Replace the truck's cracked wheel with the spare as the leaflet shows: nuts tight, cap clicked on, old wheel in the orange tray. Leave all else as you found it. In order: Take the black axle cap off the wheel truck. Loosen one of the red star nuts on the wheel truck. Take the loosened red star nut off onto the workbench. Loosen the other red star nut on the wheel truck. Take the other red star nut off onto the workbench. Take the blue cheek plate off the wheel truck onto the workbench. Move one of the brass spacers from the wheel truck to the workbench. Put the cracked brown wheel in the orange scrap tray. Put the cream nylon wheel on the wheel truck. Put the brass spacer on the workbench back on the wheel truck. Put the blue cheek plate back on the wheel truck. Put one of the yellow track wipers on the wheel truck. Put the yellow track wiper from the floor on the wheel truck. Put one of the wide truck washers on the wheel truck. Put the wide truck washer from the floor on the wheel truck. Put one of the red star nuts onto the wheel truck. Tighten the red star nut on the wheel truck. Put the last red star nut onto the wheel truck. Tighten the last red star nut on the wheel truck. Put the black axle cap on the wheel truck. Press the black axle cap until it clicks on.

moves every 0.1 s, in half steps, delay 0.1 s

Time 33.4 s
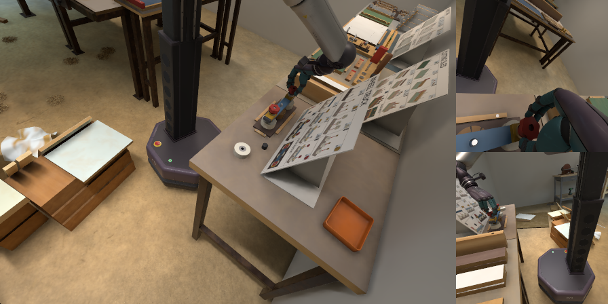C552 R587624433501600500463500593031t515523624i524568626m506569625r490543556l478542551e528522400

R500496500500354502500
R500496500500380502500
R500496500498426500500e542490530
hold
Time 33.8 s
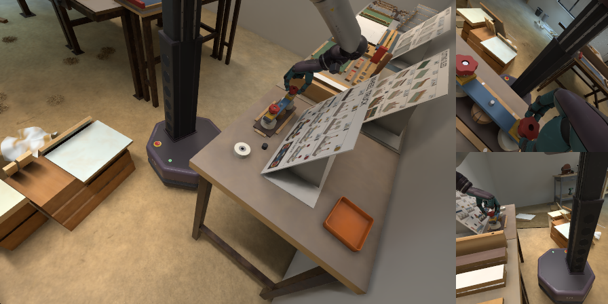C552 R586624433500600501406500535031t516523624i524568626m506569626r490543556l478542551e545520411

hold
hold
hold
Rt501512497i499494498m500494498
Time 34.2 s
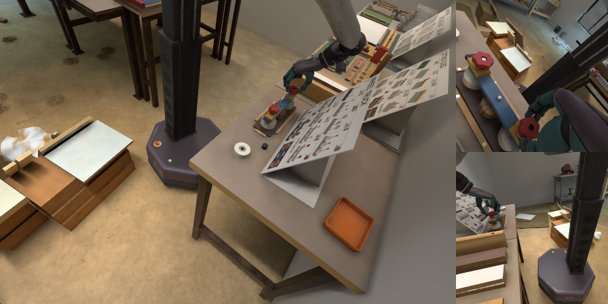C552 R586624432500600500402500522031t515523624i524568626m506569626r490543556l478542551e547520412

R500496500500510500500t500499500i500499500m500499500
R500496500500550500500t500498500i500502500m500502500
R498496500500598498500t500496500i500504500m500504500
R498498502500634498500t500491500i499511499m500510499r500499502l500499501e418518442
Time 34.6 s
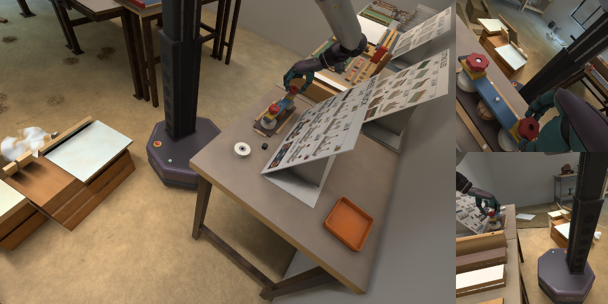C552 R587624432499600500407499536035t515521624i525570626m506572626r490543556l478542551e546520412

R498498502500648498500t500493500i499511499r500497503l501497503
R497498504500652500500t500496500i500506499m500505499r500498506l501498505
R500498502500652500500i500501500r500499504
R498498502502652498500i500499500m500499500l500500502
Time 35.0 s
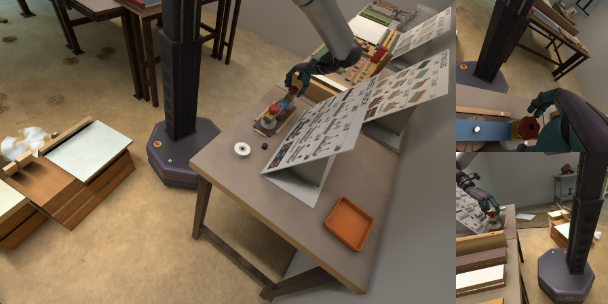C552 R587624432500600499464501593052t515514624i524581625m506580625r490540560l479539555e531521402

R498498502502654498500r500500502l500500502
R498496502502654498500i500499500
R498496502500652498500r500500502
R499498504500650498500r500500502l500500502
